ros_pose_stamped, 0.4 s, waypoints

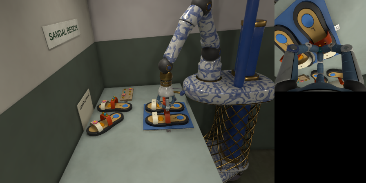R 362 249 96, 0 0 -100, 86 51 0, 9, tips 0 -13 132, 11 6 132, -11 6 132. Base. Camera 447 1107 638, 7 -89 -44, -100 -4 -9
pose: {position: {x: 0.3621, y: 0.2492, z: 0.0961}, orientation: {x: -0.495, y: -0.869, z: 0.000, w: 0.002}}
gripper: {position: 0.0090}
thumb: {thumb_x: 0.0000, thumb_y: -0.0131, thumb_z: 0.1320}
index: {index_x: 0.0107, index_y: 0.0059, index_z: 0.1319}
middle: {middle_x: -0.0106, middle_y: 0.0062, middle_z: 0.1321}
base: {forward: 0.0000, left: 0.0000, turn_left: 0.000}

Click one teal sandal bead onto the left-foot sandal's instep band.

pose: {position: {x: 0.3619, y: 0.2486, z: 0.0833}, orientation: {x: -0.492, y: -0.871, z: -0.001, w: -0.002}}
gripper: {position: 0.0000}
thumb: {thumb_x: 0.0000, thumb_y: -0.0102, thumb_z: 0.1300}
index: {index_x: 0.0076, index_y: 0.0039, index_z: 0.1299}
middle: {middle_x: -0.0075, middle_y: 0.0042, middle_z: 0.1301}
base: {forward: 0.0001, left: 0.0000, turn_left: 0.000}
